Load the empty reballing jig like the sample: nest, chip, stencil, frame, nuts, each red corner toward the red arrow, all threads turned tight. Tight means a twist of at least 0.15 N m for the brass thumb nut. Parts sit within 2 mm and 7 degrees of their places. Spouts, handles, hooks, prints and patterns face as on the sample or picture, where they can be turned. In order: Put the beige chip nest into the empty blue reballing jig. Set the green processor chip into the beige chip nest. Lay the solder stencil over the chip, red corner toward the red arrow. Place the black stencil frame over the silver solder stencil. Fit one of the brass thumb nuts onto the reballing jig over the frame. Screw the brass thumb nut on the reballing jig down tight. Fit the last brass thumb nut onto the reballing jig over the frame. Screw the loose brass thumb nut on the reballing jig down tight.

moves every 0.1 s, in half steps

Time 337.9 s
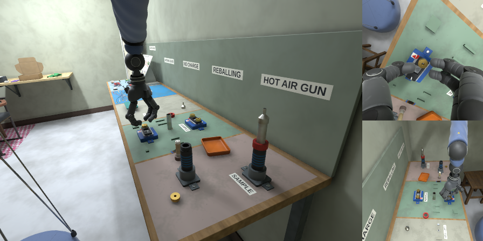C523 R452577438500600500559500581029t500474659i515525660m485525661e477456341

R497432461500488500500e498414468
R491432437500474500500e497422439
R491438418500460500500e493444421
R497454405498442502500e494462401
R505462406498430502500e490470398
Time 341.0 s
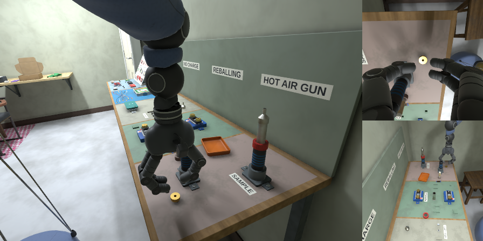C523 R490580340500600500405500468029t500474659i515525660m485525661e450449251

hold
hold
R496498500e504492502
R496512500
R494530499
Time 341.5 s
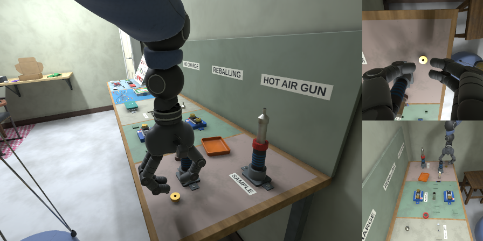C523 R489582340500600499405500468029t500474659i515525660m485525661e451448252

R494540497
R496536500
R498526500
R498516502
hold
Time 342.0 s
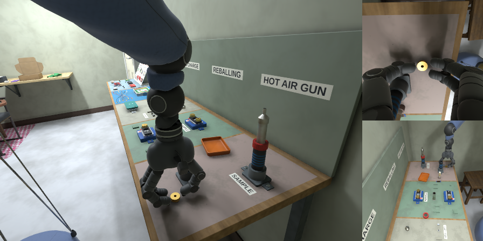C523 R489590340500600500405500468029t500474659i515525660m485525661e452452253

hold
R498496500
hold
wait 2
Rt500504500i500495500m500494500
hold
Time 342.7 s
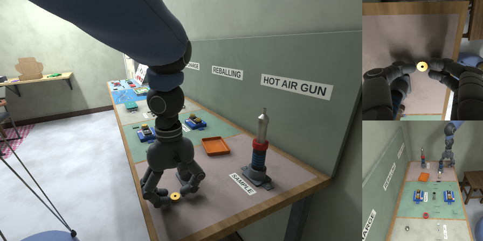C523 R489590340500600500405500468025t500475659i515523660m485522661e452452253

Rt500504500i500495500m500494500
Rt500503500i500495500m500494500
Rt500503500i500495500m500494500
Rt500503499i500495500m500494499
Rt500504499i500495500m500494499
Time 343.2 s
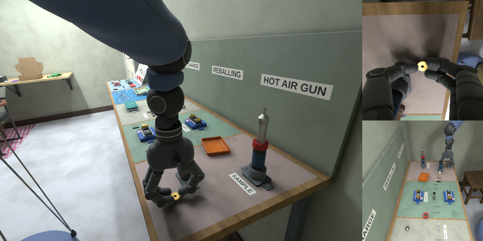C523 R489590340500600500405500468013t500479659i515515660m485515661e452452253

Rt500499499i500495500m500499499
Rt500501499i500499500m500498499
Rt500503498i500499498m500497498
Rt500505498i500499498m500497498
hold
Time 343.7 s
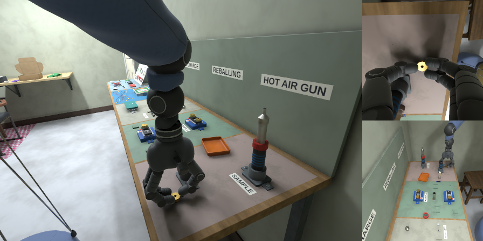C523 R489590340500600500405500468013t500479659i515515660m485515661e452452253

Rt500505498i500497499m500495498
hold
Rt500505498
hold
hold
R498480502i500496498
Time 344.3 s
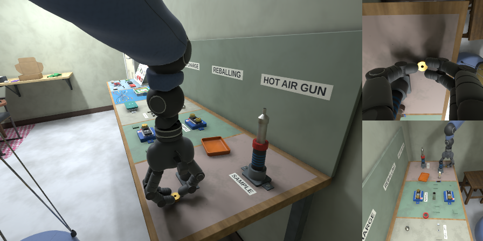C523 R489590340500600500405500468013t500479659i515515660m485515661e452452253

R496458502500498500500
R490428499500490500500t500506497e483476476
R480410500500480500500e481470476
R469412521500460500500m500494497e491474491
R462426548500440500500e510472517
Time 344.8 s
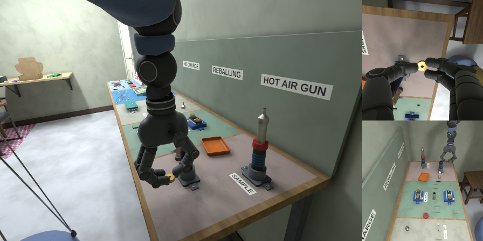C523 R486573341501600501412501453013t500479659i515514660m485515661e448446248

R460454568498426502500e529474544
R462476580498420502500
R464492582500418500500
R466494583500416500500
R466496583500418500500e540484571
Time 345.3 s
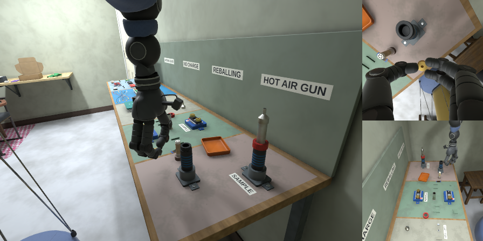C523 R477567361500600500467500406013t500479659i515514660m485515661e458440264

R466496585500418500500e539480579
R466496585502416500500e534486574
R466498583502416500500e531490578
R468496581500418500500
R468496583500418500500
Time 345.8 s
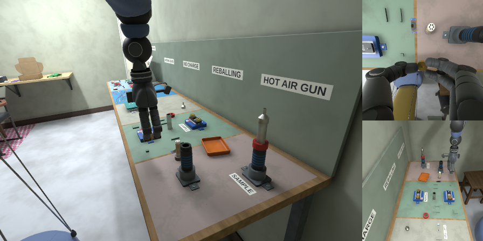C523 R468566384501600499543499410013t500479659i515514660m485515661e468435287

R466498583502418500500
R466498583502418500500e520488583
R466496583502418500500e518486591
R468496585500418500500e516486590
R465498591500424500500e513492596
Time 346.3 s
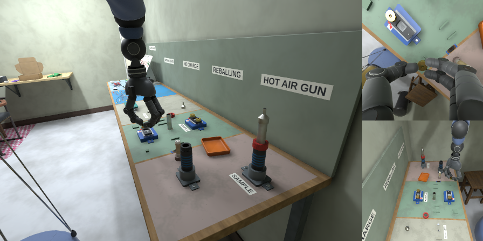C523 R460567406500600500594500465013t500479659i515514660m485515661e473431312

R469502595502432500500e508494600
R487524579502452500500e509516580
R506544555500472500500e509532557
R511550527500488500500e506534533
R503544508
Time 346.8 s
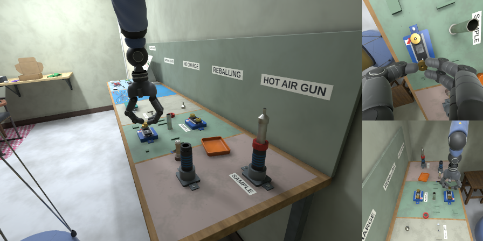C523 R458575424500600499600500504013t500479659i515514660m485515661e476434334

R498524498
hold
hold
hold
R498502502502500500500
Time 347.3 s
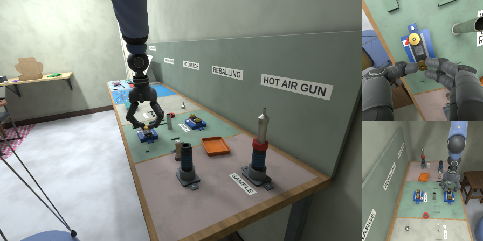C523 R458578424500600500600500504013t500479659i515514660m485515661e476437334

R498506502
R498508500
R498506500
hold
hold
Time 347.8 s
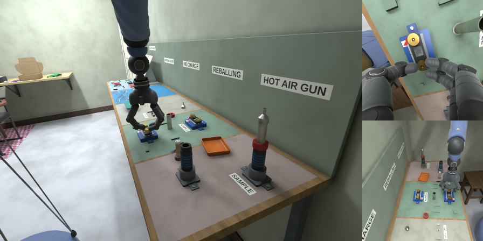C523 R458580424500600500600500504013t500479659i515514660m485515661e476438334

hold
hold
R498500502500504500500t500508496i500494497m500493496
R498502502500510500500t500512494i500491496m500490495
R498502500498518500500t500513493i500490495m500489494
R498502500498528500500m500488494
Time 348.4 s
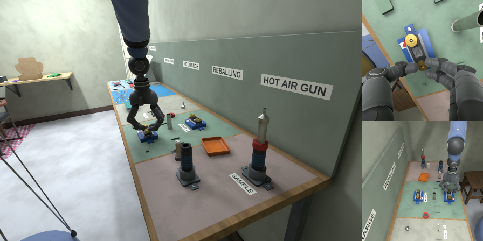C523 R458581424500600500600500497012t500479659i515514660m485515661e476439334

R498500500500556500500
R498500500500582500500e502524486
R498500500500596500500
R498500500500598500500
R498500502498598500500
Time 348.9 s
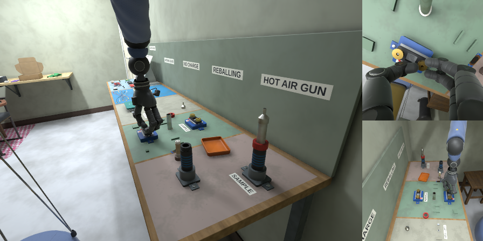C523 R458581424500600500567501425012t500479660i515514660m485515661e477445330

R498500502498598500500e503524494
R498500502500598500500
R498500502500598500500
R498500502498598500500e501526490
R498500502498598500500
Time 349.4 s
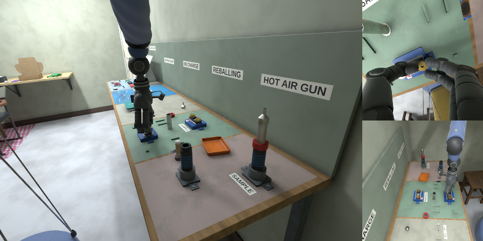C523 R458581424500600500482500402012t500480659i515514660m485515661e477451328

R498500502500598500500
R500500502500596500500e501522492
R500500502498598500500
R500500502498598500500
R500500502500596500500
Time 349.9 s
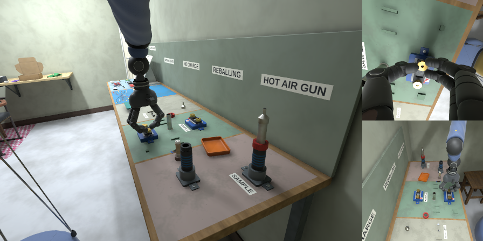C523 R458581424500600500416500446012t500480659i515514660m485515661e477457326

R500500502500596500500e499520494
R500500502500598500500
R500500502500598500500
R500500502498596500500e499522494
R500500502498598500500
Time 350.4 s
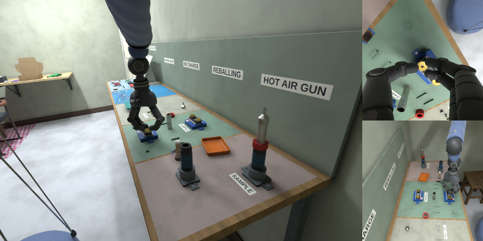C523 R458581424500600500409500541012t500480659i515514660m485515661e476462324

R500500502500598500500e498516496
R500500500500598500500
R500500500500598500500
R500500500500598500500
R500500500500598500500e497520494
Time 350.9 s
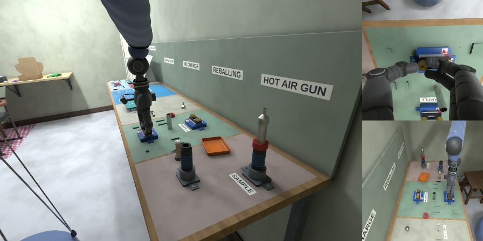C523 R458581424500600500477500597012t500480659i515514660m485515661e476467323

R500500500498596502500
R500500500500596502500
R500500500500598500500e499514494
R500500500498598500500
R500500500498596500500
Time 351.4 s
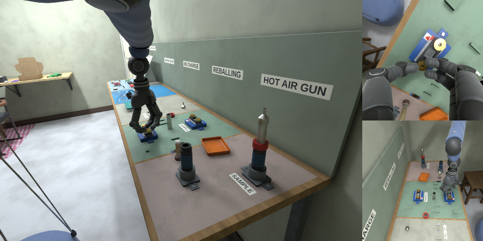C523 R458581424500600500562500578012t500480659i515514660m485515661e476471323

R500500500500598500500
R500500498500596500500e497514492
R498500498500566500500
hold
R498500500500504500500
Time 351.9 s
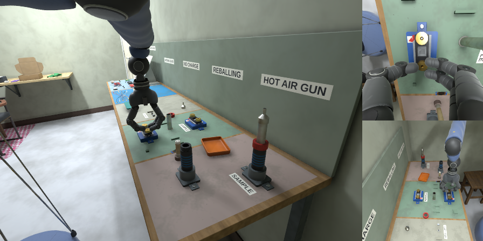C523 R458581424500600500595500533012t500480659i515514660m485515661e475473322

hold
Rt500511493i500492495m500490495
R498500500500498500500t500505497i500497498m500496498
R498500500500496500500t500499500i500501500m500501500e502486500
R498500500500490500500t500498500i500502500m500502500e504476504
R498500500500482500500t500497500i500504500m500504500e502480500
R498498500500456498500t500495500i500505500m500505500
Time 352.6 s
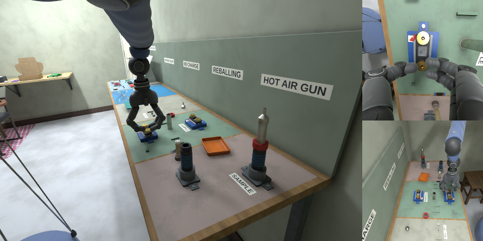C523 R458582424500600500592500539016t500478659i515516660m485517661e476470323

R496498500500424498500t500495500i500507500m500507500e502484500
R496498502500406500500t500499500
R498496502500402500500m500503499e502482500
R498496502500402500500m500500499
R496496502500404500500t500501500e502484500
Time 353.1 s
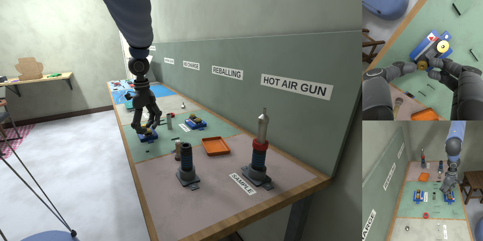C523 R458582424500600500534500594025t500475659i515522660m485523660e476465324

R496498500500404500500
R498496502502402500500e502480504
R498498500500402500500
R498496500500404500500
R498496500500404500500e500486500
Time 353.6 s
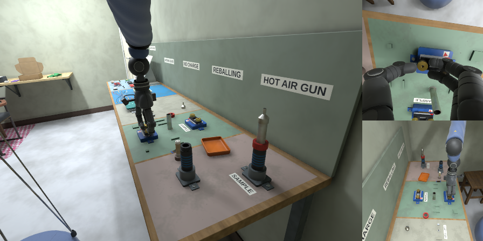C523 R458582424500600500447500585025t500475659i515523660m485523660e477460325

R498498502500404498500
R498498502502402498500e501480508
R496500500500402500500
R498494500500404500500
R498494502500404500500e501482506
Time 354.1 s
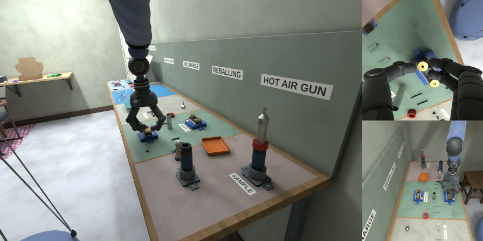C523 R458582424500600500401500511025t500475659i515523660m485523660e477455327

R498498502500402500500
R498498500500404500500e502478504
R498498500502406500500
R498496502502410498500e498498498
R496498500500408498500
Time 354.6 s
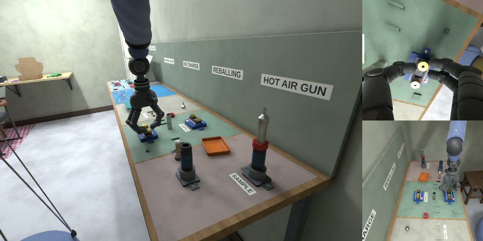C523 R458582425500600500429500430025t500475659i515523660m485523660e477450329

R496498500500404500500
R500494502500404500500
R498498502500404500500e501478510
R498496502500404500500
R498498500500402498500
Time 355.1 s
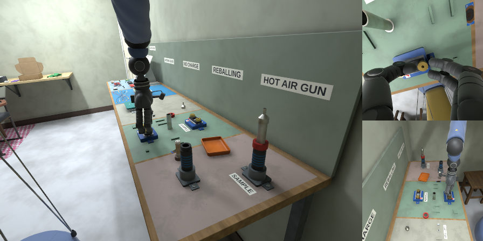C523 R459581425500600500510500401025t500475659i515523660m485523660e477445332

R496502500502402500500e497482508
R498496500502404500500
R498494500500404500500
R498494502500402498500
R496498502500402500500e498476514
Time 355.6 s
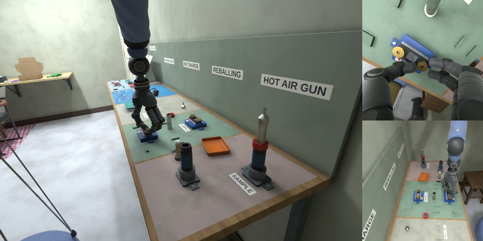C523 R458582424500600500585500448025t500475659i515523660m485523660e476439335

R496496502500404500500
R498496500500404500500
R496500498500428500500
R498498500502466500500
hold
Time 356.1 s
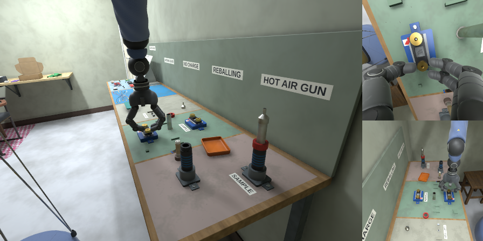C523 R458582424500600500599500514025t500475659i515523660m485523660e475434337

hold
Rt500501500i500499500m500499500
R498496502498502500500t500505500i500495500m500495500
R498496502498504500500
R498498502500506500500t500505500i500495500m500495500
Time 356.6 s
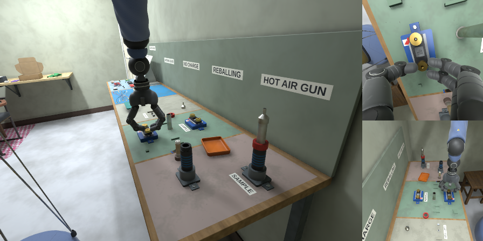C523 R458582424500600500599500512018t500479659i515519660m485519660e475434338

R498498500500506498500t500499499i500495500m500495500
R498498500500506498500i500495500m500495500e500500500
R498498502500508500500i500495500m500495500e500500502
R498498502500514500500i500499500m500498500
R496498502500524500500t500507497i500496497m500496497
